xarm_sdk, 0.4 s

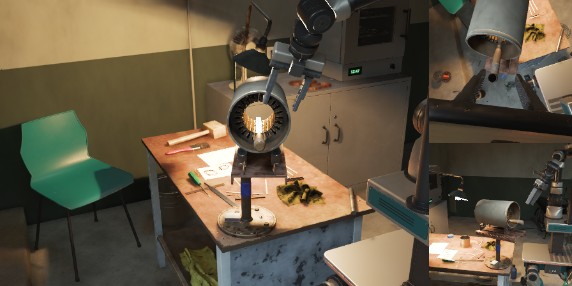R 239 351 494, 47 6 -88, -41 -87 -27, 70. Camera -844 960 868, 87 -33 -37, -37 -93 -4
arm.set_servo_cartesian([239.4, 351.2, 493.8, -162.8, -22.5, -31.8])
arm.set_gripper_position(463)

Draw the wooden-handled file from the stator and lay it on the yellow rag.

arm.set_servo_cartesian([259.3, 390.5, 431.0, -166.7, -26.2, -33.3])
